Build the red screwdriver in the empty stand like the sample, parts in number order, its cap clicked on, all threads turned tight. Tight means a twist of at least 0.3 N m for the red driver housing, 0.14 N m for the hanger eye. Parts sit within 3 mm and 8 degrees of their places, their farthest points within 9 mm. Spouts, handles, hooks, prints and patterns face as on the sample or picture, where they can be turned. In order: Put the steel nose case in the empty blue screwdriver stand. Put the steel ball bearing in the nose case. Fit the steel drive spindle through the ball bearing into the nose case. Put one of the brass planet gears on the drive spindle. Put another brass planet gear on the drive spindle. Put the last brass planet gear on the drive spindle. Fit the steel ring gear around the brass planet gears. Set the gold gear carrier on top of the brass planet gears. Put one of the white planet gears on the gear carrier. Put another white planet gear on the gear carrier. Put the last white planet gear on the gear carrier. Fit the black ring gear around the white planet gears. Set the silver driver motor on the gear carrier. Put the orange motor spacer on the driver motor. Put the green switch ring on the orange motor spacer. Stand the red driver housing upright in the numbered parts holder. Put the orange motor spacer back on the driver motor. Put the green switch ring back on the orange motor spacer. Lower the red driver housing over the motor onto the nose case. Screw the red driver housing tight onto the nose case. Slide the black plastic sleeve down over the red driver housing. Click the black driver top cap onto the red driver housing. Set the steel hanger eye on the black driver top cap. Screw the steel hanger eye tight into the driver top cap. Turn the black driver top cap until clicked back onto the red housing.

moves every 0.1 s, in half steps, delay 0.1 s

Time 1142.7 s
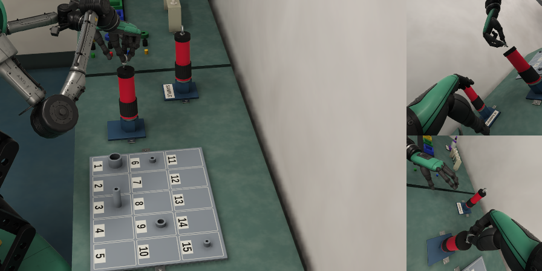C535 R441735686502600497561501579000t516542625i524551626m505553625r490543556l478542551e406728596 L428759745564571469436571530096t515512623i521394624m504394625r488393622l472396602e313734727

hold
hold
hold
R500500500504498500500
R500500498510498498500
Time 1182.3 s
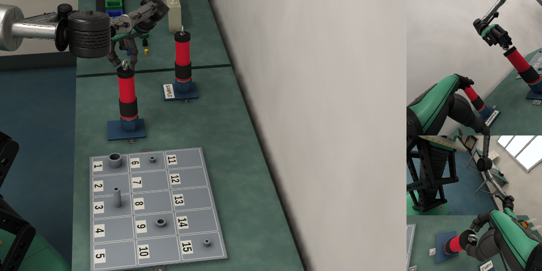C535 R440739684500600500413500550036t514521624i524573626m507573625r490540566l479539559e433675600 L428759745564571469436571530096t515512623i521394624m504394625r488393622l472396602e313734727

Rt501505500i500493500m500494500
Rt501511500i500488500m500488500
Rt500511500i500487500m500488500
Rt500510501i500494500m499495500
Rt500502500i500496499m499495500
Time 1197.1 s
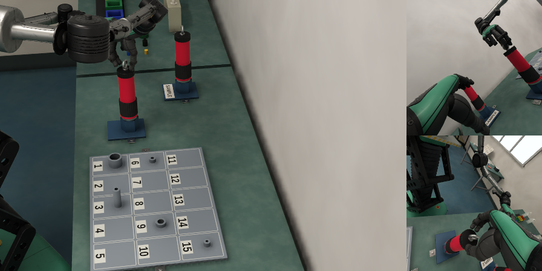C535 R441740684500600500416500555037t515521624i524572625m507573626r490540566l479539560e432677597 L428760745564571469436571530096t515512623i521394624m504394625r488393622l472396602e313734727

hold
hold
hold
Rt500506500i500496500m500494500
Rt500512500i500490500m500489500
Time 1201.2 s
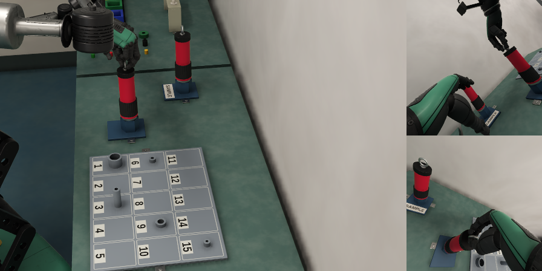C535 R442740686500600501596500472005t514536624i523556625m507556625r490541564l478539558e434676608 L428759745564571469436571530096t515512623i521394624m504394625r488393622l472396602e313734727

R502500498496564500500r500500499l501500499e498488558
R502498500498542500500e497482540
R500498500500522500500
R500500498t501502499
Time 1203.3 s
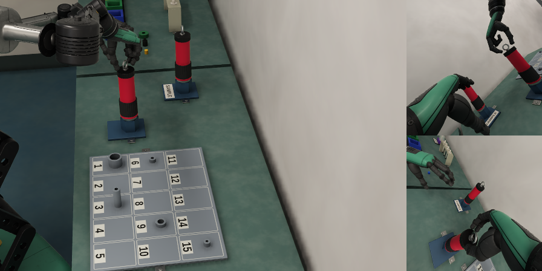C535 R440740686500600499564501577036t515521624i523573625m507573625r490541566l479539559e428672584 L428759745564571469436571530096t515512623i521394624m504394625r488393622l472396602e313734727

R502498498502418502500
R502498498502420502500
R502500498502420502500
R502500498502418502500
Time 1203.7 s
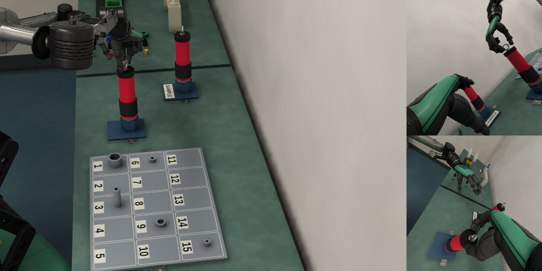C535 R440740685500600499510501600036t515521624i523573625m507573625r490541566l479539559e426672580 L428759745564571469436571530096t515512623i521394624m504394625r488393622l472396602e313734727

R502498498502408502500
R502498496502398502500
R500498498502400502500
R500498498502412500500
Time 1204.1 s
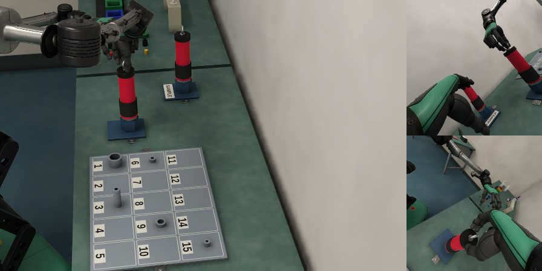C535 R441740684500600499449501586036t515521624i523573625m507573625r490541566l479539559e430674588 L428759745564571469436571530096t515512623i521394624m504394625r488393622l472396602e313734727

R500498500502436500500
R500500498500462500500
R500500498498482500500
hold
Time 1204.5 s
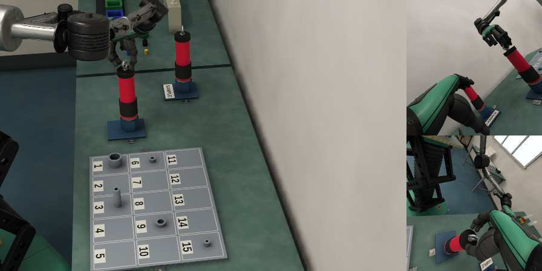C535 R441740684500600501415500553036t515521624i523573625m507573625r490541566l479539559e432676599 L428759745564571469436571530096t515512623i521394624m504394625r488393622l472396602e313734727

hold
Rt500503500i500499500m500498500
Rt500506500i500496500m500496500
R500500500m500496500
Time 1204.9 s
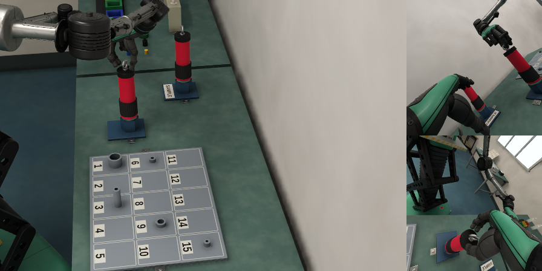C535 R441740684500600500414500551034t515523624i523572625m507572625r490541566l479539559e433676600 L428759745564571469436571530096t515512623i521394624m504394625r488393622l472396602e313734727

Rt500504500i500496500m500496500
Rt500504500i500496500m500496500
Ri500496500m500496500
Rt500504500i500496500m500496500
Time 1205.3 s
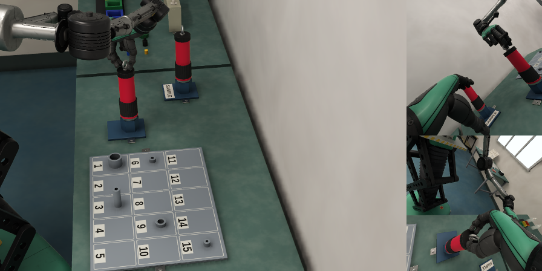C535 R441740684500600500414500551022t515529624i523566625m506566625r490541566l479539559e433676600 L428759745564571469436571530096t515512623i521394624m504394625r488393622l472396602e313734727

Rt500504500i500496500m500496500
Ri500496500m500496500
Rt500504500i500496500m500495500
Rt500504500i500496500m500495500
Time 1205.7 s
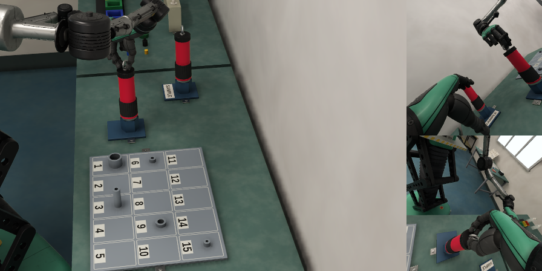C535 R441740684500600500414500551013t515533624i523561625m506561625r490541566l479539559e433676600 L428759745564571469436571530096t515512623i521394624m504394625r488393622l472396602e313734727

Rt500504500i500496500m500495500
Rt500501500m500499500
Rt500507498i500497499m500497499
Rt500501500i500499500m500499500
Rt500504498i500498499m500498499
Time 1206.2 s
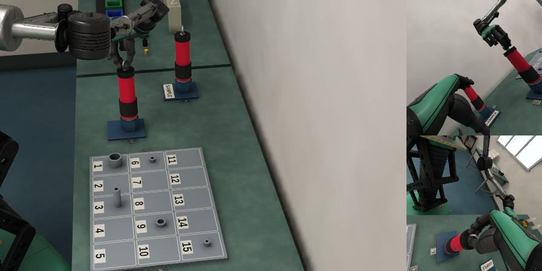C535 R441740684500600500414500551002t515539624i524556625m507556625r490541566l479539559e433676600 L428759745564571469436571530096t515512623i521394624m504394625r488393622l472396602e313734727

Rt501512496i499494498m499495497r500500497l500500498
Rt502517493i498492497m499492496
Rt503516493i498492497r500500497l501500497
Rt504511495r500500497
Rt503505498i499494498m500497499l501501498
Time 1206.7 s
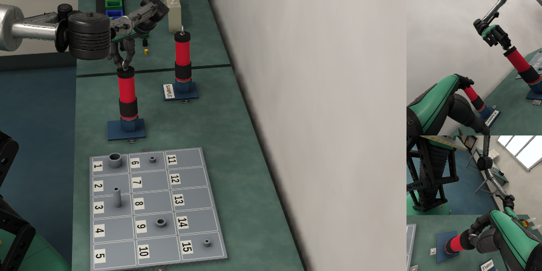C535 R441740684500600500414500551000t514544622i523555625m506554624r490541563l479539557e433676600 L428759745564571469436571530096t515512623i521394624m504394625r488393622l472396602e313734727

Rr500500497l500500498
Ri499495498l500500498
Rr500501497l500500498
Rt503506498l500501498
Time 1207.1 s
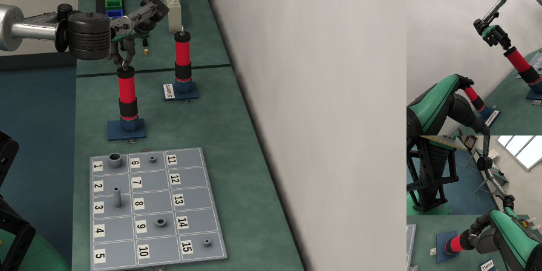C535 R441740684500600500414500551000t514542622i523555625m506553624r490541559l479540554e433676600 L428759745564571469436571530096t515512623i521394624m504394625r488393622l472396602e313734727

Rr499501498l500501498
Rr499501498
R500500500500504500500l500501499
R500500500500512500500
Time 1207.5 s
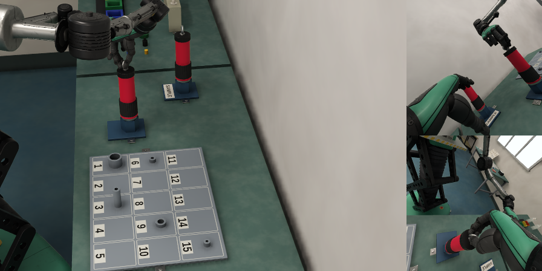C535 R441740684500600500414500551000t514542622i523555624m506553624r490542556l478541552e433676600 L428759745564571469436571530096t515512623i521394624m504394625r488393622l472396602e313734727

R498500500500526500500
R498500500500538500500
R498500500500556498500e488488450
R498500500500574498500
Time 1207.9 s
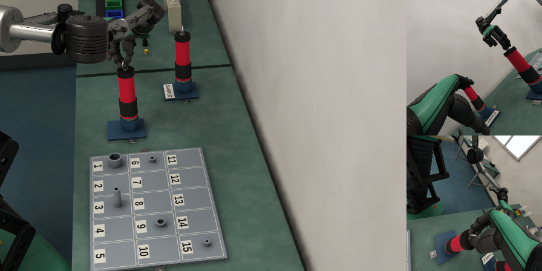C535 R440740684500600500426500567000t514542622i523555624m506553624r490542556l478542551e432676596 L428759745564571469436571530096t515512623i521394624m504394625r488393622l472396602e313734727

R498500502500584498500t504507498i499494498r500501500
R500500502500586500500t504509497m499496498
R500500502500584500500t505511496i499493497m499495497
R500500502500582500500
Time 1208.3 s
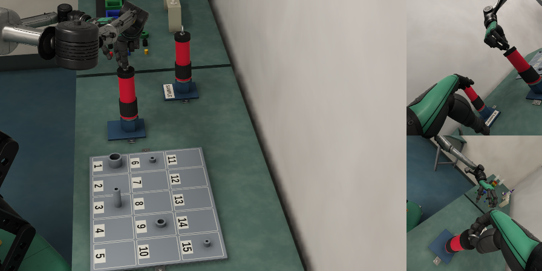C535 R440740685500600499475501597000t514543622i523555624m506553624r490543556l478542551e428674584 L428759745564571469436571530096t515512623i521394624m504394625r488393622l472396602e313734727

R500500502500582500500t504510497m500495498
R500500502500580498500e496492490
R500500502500564498500t505509497i499495499
R502500502500542500500i499497499
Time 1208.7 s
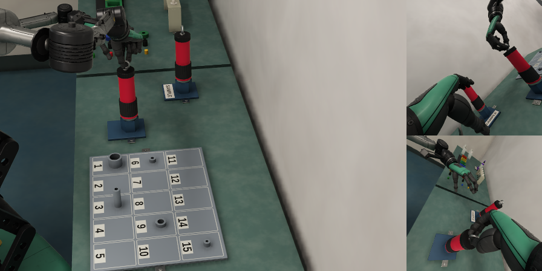C535 R440740685500600500530500595000t513542623i523553623m506555625r490543556l478542551e426673579 L428759745564571469436571530096t515512623i521394624m504394625r488393622l472396602e313734727

R502500502500522500500t507510496
Rt507508497i500499499m499494497
Rt507507498m499495498
Rt507508497i500499500m499494497
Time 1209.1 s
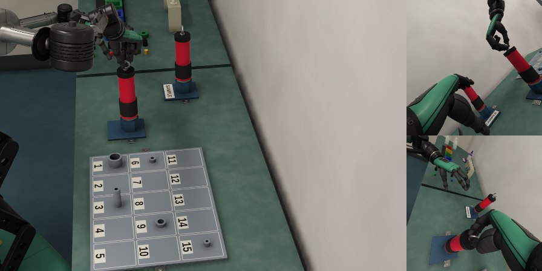C535 R440740686500600500543499590000t513541623i523553623m506556625r490543556l478542551e426672580 L428759745564571469436571530096t515512623i521394624m504394625r488393622l472396602e313734727

R502502500500502500500t508510497m499493497
R502502500498522500500
R502502500498548500500
R502502502498566500500
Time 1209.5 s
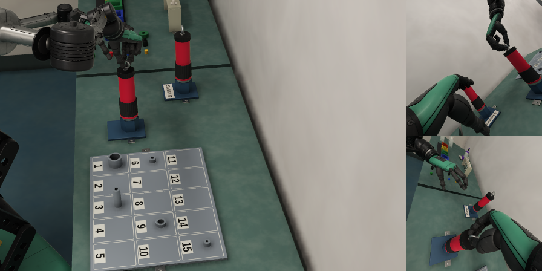C535 R440740686500600500551500586000t513541623i523553624m506556625r490543556l478542551e427673580 L428759745564571469436571530096t515512623i521394624m504394625r488393622l472396602e313734727

R502502502500570500500t508508497m500494497e517494539
R502502500500550498500t508507498
hold
R502502498498506500500i500501500
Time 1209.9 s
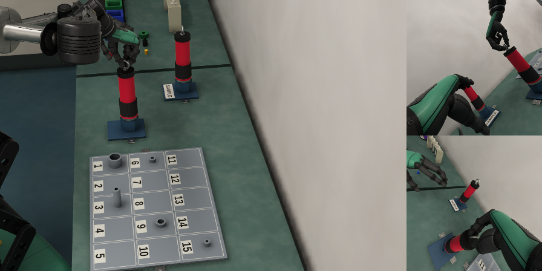C535 R440739686500600501579499561001t512539624i523552624m507557625r490543556l478542551e429672587 L428759745564571469436571530096t515512623i521394624m504394625r488393622l472396602e313735727

hold
hold
R502502500498540500500t509509497
R504502500498572500500t509510497i500499500m499492496
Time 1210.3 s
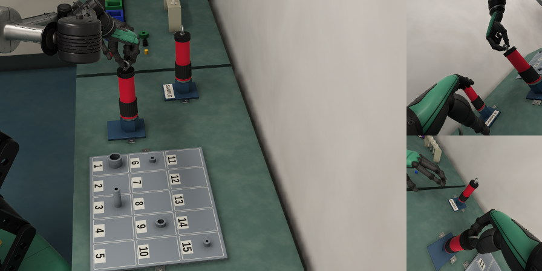C535 R440739686500600500581500559001t512539624i523553624m507557625r490543556l478542551e429672587 L428759745564571469436571530096t515512623i521394624m504394625r488393622l472396602e313735727

R502502500500560500500
R502502498500528500500t512513496i500498500m498489495
R502502496498508500500
Rt513513496
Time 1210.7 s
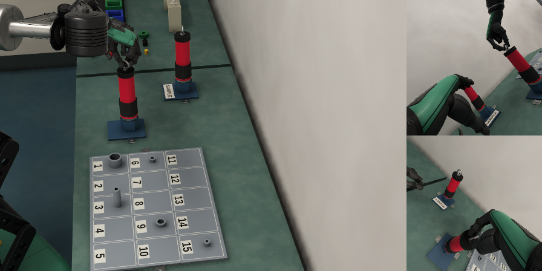C535 R441739686500600501596500529003t509538624i523551624m508559626r490543556l478542551e432672595 L428759745564571469436571530096t515512623i521394624m504394625r488393622l472396602e313735727

Rt512511497i500501500m498489495
R498502500500502500500t509510497
R496500504500512500500
R498498504500524500500t499506498m499495498
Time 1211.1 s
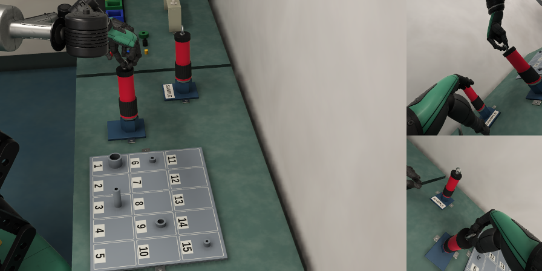C535 R441740686500600500596500528000t518543623i523553624m506553623r490543556l478542551e432673595 L428759745564571469436571530096t515512623i521394624m504394625r488393622l472396602e313735727

R500498502500522500500t498503499m500500501
Rt499505498m500500501
Rt500502499i500499500
hold
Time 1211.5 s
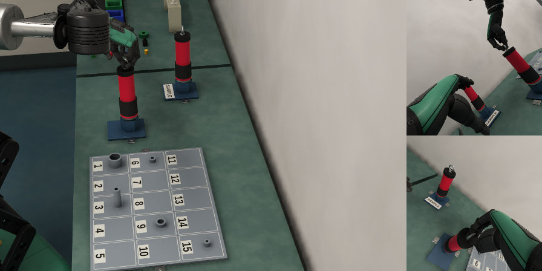C535 R441740686500600501599500517000t515544622i523554624m506552624r490543556l478542551e433673599 L428759745564571469436571530096t515512623i521394624m504394625r488393622l472396602e313735727

Rt500501500i500499500
R498498502498494500500t500498500i500502500m500503500r500499502l500499501
R498498502500488500500t500491501i501508500m501509501r500497504l501498503
R498498500500478500500t500486502i500512501m501513502r500498508l501498505
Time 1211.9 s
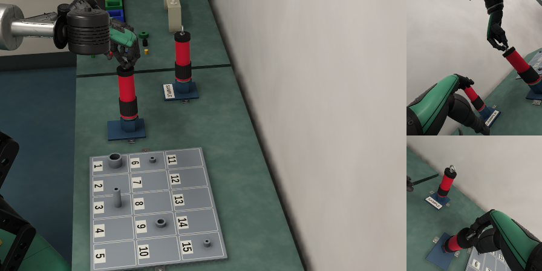C535 R441740686500600500598500519000t515542623i524555624m506554624r490542557l478541552e433673599 L428759745564571469436571530096t515512623i521394624m504394625r488393622l472396602e313735727

R500498500500470500500t500487502i501511501m500512502
R498500500500462500500t500492501i499508501m500509501
R498500500500456502500i499505500m500506500r500500502l500500502e489496462
R498500498500452502500i499501500m500502500r500500502
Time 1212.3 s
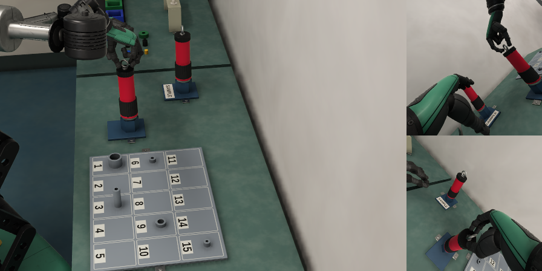C535 R441740686500600500591500541025t515528625i524568626m506568626r490540564l479539557e431673594 L428759745564571469436571530096t515512623i521394624m504394625r488393622l472396602e313735727

R500498498502452500500i500498500m500499500l500500502
R498502498502454500500m500498500
R498500500502458500500l500500501
R500498500500468500500m500499500
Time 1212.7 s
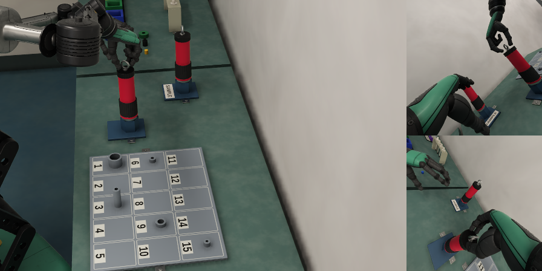C535 R440740686500600500573500569025t515527625i524567625m506567625r490540566l478539559e429673586 L428759745564571469436571530096t515512623i521394624m504394625r488393622l472396602e313734727

R500500498500476500500
hold
hold
R500498500
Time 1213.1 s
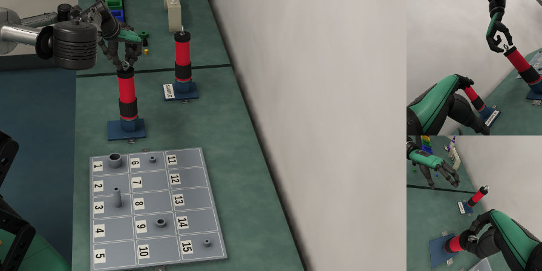C535 R440740686500600500562500578025t515527625i524566625m506567625r490540566l478539559e427673582 L428759745564571469436571530096t515512623i521394624m504394625r488393622l472396602e313734727

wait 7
R498500500500498502500
R498502498
R498500498500500500500
hold
